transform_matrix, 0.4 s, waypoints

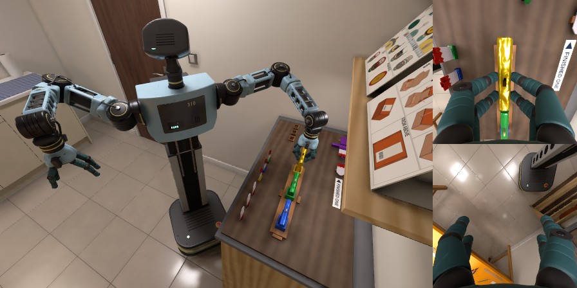R 224 -430 1196, 0 0 -100, 0 100 0, 112, tips 19 -66 131, 19 66 131, -19 66 131, -19 -66 131. L 336 510 1017, 0 0 -100, 77 64 0, 15, tips 19 15 130, 19 -16 130, -19 -16 131, -19 15 131. Base. Camera 832 -119 1725, -71 26 -66, 37 93 -3
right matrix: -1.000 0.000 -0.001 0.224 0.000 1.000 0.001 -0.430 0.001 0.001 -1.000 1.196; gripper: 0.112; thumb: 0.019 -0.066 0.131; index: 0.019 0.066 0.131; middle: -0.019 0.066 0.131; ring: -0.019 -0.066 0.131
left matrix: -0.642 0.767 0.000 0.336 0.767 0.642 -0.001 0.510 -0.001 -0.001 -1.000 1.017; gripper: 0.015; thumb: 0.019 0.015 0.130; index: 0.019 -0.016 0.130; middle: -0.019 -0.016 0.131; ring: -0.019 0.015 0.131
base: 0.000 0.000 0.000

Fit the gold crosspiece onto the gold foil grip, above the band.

right matrix: -1.000 0.000 0.000 0.224 0.000 1.000 0.002 -0.430 0.000 0.002 -1.000 1.196
left matrix: -0.642 0.767 -0.005 0.337 0.767 0.642 0.006 0.510 0.008 0.000 -1.000 1.006; gripper: 0.000; thumb: 0.019 0.004 0.126; index: 0.019 0.001 0.123; middle: -0.019 0.002 0.123; ring: -0.019 -0.002 0.123
